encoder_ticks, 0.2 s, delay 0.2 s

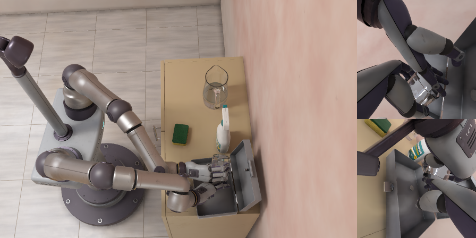R joints 1 46 74 12 27 -82, 680 -248 54, 30 -18 -94, 52 85 0, 63, tips 16 77 120, 34 159 105, 5 155 125, -21 147 119. L joints -42 77 48 66 -60 -111, 711 -134 138, 70 53 -48, -71 43 -55, 68, tips 17 -6 137, 26 -90 138, 6 -90 138, -15 -90 133. Camera 678 -690 1735, -9 43 -90, 99 13 -4
2059,2569,2887,2186,2361,1117,63,16,77,120,34,159,105,5,155,125,-21,147,119,1567,2922,2596,2795,1365,788,68,17,-6,137,26,-90,138,6,-90,138,-15,-90,133

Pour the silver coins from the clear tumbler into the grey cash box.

2131,2622,2792,2474,2478,924,64,16,77,120,34,161,102,5,155,125,-20,147,119,1554,2978,2499,2797,1356,573,53,18,-28,136,27,-80,137,5,-83,137,-16,-87,133
